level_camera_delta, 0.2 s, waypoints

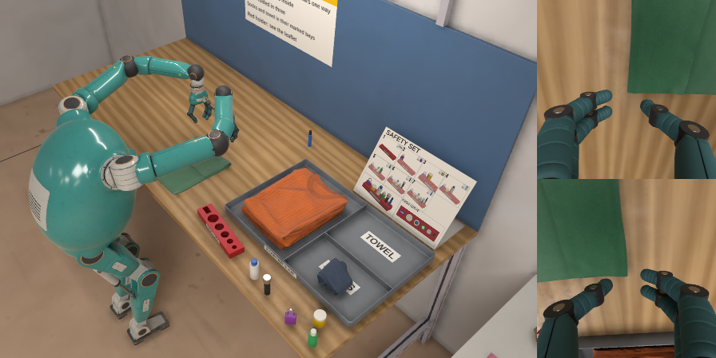R -195 1362 1731, -2 100 0, 80 2 60, 35, tips 0 -26 146, 12 25 147, -12 25 147. L -321 1358 1891, -1 100 -1, -78 -1 -63, 35, tips 0 26 146, 12 -26 147, -12 -26 147. Base. Camera 1488, -1 68 74, 100 1 0

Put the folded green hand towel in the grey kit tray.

R498522498498499502501t500500500i500499500m500500500 L498521497498500503501t500500500i500500500m500500500
